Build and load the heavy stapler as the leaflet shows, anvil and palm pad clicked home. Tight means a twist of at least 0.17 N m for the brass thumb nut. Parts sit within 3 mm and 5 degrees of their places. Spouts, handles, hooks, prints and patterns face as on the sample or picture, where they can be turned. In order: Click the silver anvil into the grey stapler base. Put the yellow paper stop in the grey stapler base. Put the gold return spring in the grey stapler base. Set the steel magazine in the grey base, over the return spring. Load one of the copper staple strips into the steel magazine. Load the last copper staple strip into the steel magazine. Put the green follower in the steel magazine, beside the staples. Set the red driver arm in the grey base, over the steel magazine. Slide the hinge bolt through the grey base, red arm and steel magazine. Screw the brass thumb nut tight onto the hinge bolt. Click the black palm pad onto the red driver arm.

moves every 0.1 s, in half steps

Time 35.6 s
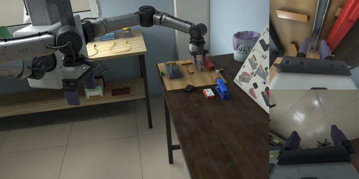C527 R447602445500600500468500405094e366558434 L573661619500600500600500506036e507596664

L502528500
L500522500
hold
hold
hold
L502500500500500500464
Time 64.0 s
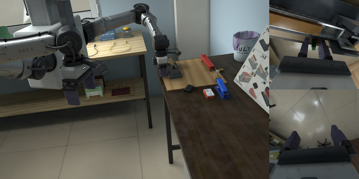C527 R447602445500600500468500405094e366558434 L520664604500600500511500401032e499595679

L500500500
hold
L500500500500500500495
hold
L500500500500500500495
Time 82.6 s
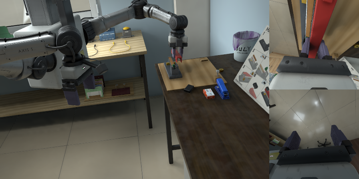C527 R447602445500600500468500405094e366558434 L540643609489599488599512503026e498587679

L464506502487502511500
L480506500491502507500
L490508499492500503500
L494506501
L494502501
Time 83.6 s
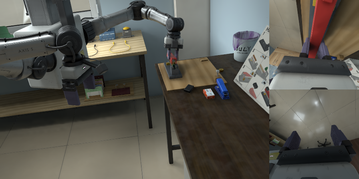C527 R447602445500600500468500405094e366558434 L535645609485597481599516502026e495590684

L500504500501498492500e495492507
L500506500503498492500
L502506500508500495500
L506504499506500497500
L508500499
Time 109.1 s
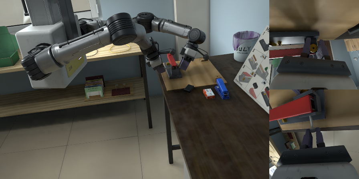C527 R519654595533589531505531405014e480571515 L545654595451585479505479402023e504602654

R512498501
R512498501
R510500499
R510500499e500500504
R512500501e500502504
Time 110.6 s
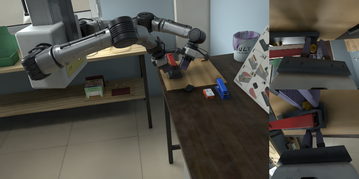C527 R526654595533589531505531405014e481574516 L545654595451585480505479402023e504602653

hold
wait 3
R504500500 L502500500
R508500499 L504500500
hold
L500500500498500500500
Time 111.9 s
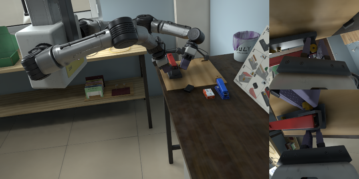C527 R526654595533589531506531405014e481575516 L546654594452579461505458409023e502607659

L502498496458500499500e485526532
L502498498468500497500
L502498500480500498500
L504498500490500499500
L506500499496500500500
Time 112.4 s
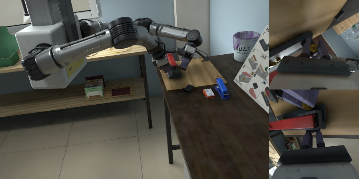C527 R526654595533589531506531405014e481575516 L546654594453567442504436423023e500612664

L510500501
L512498501
L512498501
hold
R500498500
hold
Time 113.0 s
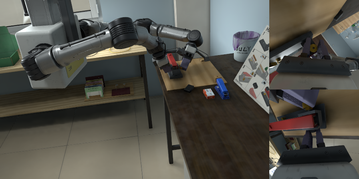C527 R527654595533589531505531405014e481575516 L547654594452566442504436424023e500612663

hold
L502498500500500500500
hold
hold
R500500500
L500500500
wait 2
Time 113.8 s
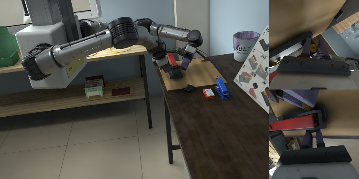C527 R527654595533589531505531405014e481575516 L547654594452566442504436424023e500612663

hold
R500504500 L500500500500500500511
R500508500 L502498502
R500508500 L513486511502500498500
L524476520504498498490
L526470517517496492500
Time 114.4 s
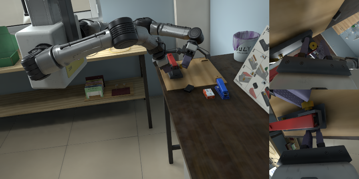C527 R527654595534589531505531405014e481575516 L550651596454568443504438422034e500611663

L510476499537494486500
R498508500 L496484484552492480500e511440487
Re502508502 L494488481560490475500e512432477
L496492480558492476500e512438464
L494496483552492480500
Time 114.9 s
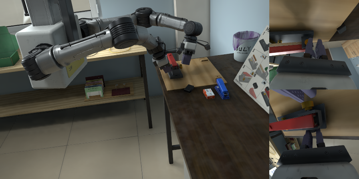C527 R527654595534589531505531405014e481575516 L549647592473595482503482402013e503596658

L495498488541494486500
L497500492525496489496
L498500498512498495500
L498500500
hold
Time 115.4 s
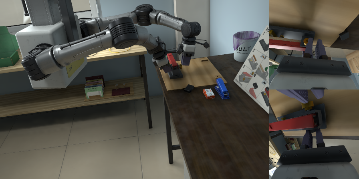C527 R527654595534589531505531405014e481575516 L549647591480598497505498400012e504591652

hold
hold
hold
L500504500
L498510500
L498518502
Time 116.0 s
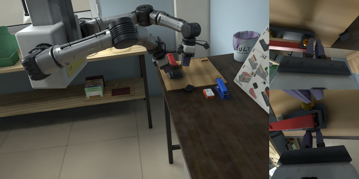C527 R527654595534589531505531405014e481575516 L549648591479598497505498400008e504592652

L499522508
L499516524
L497512543
L496514557
L496512553502500500500e490500535
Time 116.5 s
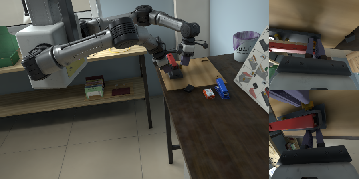C527 R527654595534589531506531405014e481575516 L549649598479598496505497400009e503593658

L496500523e495488513
L497486490e503486490
L499486456
L502498441
L500514462
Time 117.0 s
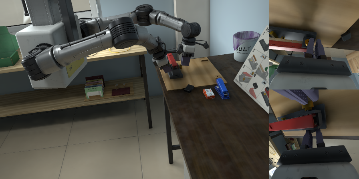C527 R527654595534589531505531405014e481575516 L549648591479598497505498400008e504592654

L498522496
L497516525
L496510541
L496512557
L496514557
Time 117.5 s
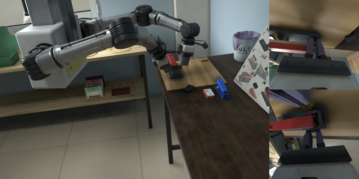C527 R527654595534589531506531405014e481575516 L549649598479598496505497400009e503593658

L497498525e494490517
L497488492
L499488458
L502498441
L500514462
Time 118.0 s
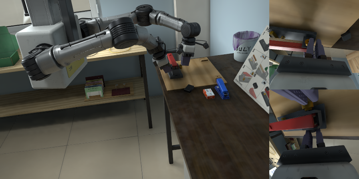C527 R527654595534589531505531405014e481575516 L549648591479598497505498400008e504592654

L499522494
L497516525
L497510543
L496514559e488498541
L494514557
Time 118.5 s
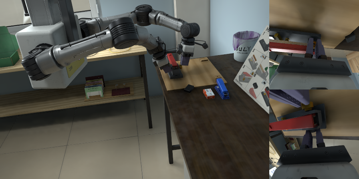C527 R527654595534589531506531405014e481575516 L549649598479598496505497400009e503593658

L496498523
L497488490
L499488456
L502498443
L500514462
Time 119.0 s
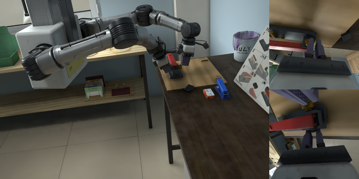C527 R527654595534589531505531405014e481575516 L549648591479598497505498400008e504592654

L499522494
L497518525
L497510543e491498533
L496512559e488498541
L496514557e488502539
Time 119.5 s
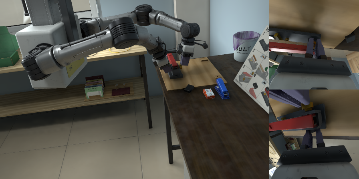C527 R527654595534589531506531405014e481575516 L549649598479598496505497400010e503592658

L495498525e496496517
L496488498
L499484486
hold
hold
hold
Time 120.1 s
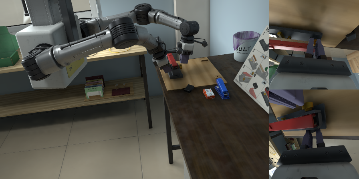C527 R527655595534589531505531405014e481575516 L548647598479598497505498400008e502591659

L499502470
L500506446
L499516458
L499524494
L499518524
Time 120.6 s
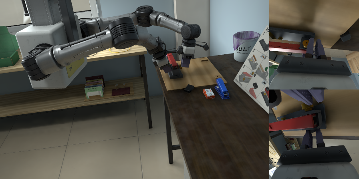C527 R527655595534589531506531405014e481575516 L549650591479598497505498400008e504593653

L497510543e491494531
L496512559e490496539
L496514559
L496500523
L497488488
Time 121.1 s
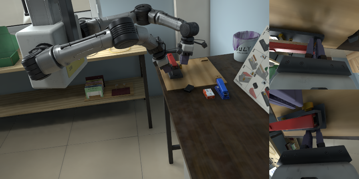C527 R527655595534589531505531405014e481575516 L548650600479598497505498400008e502592660

L499486454
L502496443
L500514462
L497522494
L497518525
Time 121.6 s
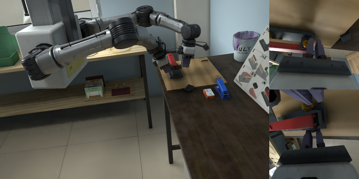C527 R527655595534589531505531405014e481575516 L548650591479598497505498400008e504593653

L497510543e491498533
L496512559e488498541
L496514557e488502539
L497500525e496494515
L497488490e503490490
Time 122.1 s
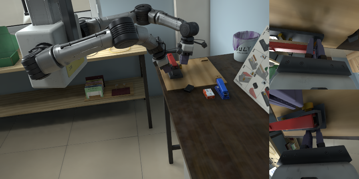C527 R527655595534589531505531405014e481575516 L548649600479598497505498400008e502592660

L499488456e510496465
L502498441e513500452
L500514462
L497522494
L497516525
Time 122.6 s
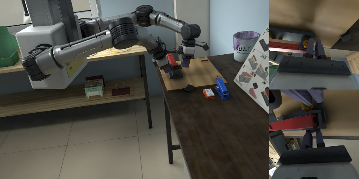C527 R527655595534589531506531405014e481576516 L548650591479598497505498400008e504592653

L497510543
L496512559
L496514557
L496498523
L497488492
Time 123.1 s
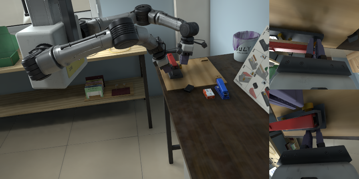C527 R527655595534589531506531405014e481575516 L548649600479598497505498400008e502593660

L499488458e510490465
L502498443e511492455
L500514462
L497522494
L499518524
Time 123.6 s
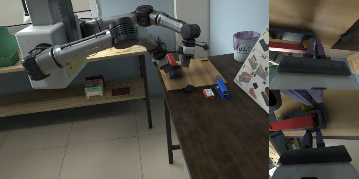C527 R527655595534589531505531405014e481575516 L548650591479598497505498400008e504592653

L497510543
L496512559
L496514559
L496498523
L497488490
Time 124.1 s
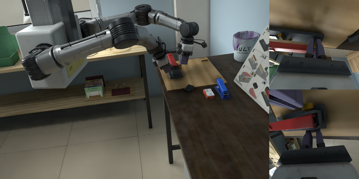C527 R527655595534589531505531405014e481575516 L548649600479598497505498400008e502593660

L499488456e510486463
L502498443
L500514462
L497522494
L499518524
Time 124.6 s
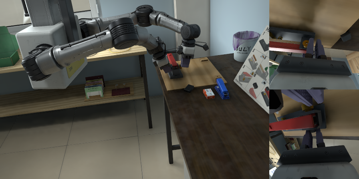C527 R527655595534589531506531405014e481576516 L548650591479598497505498400008e504592653

L497510543
L496512559
L496514559
L496498523
L497488492
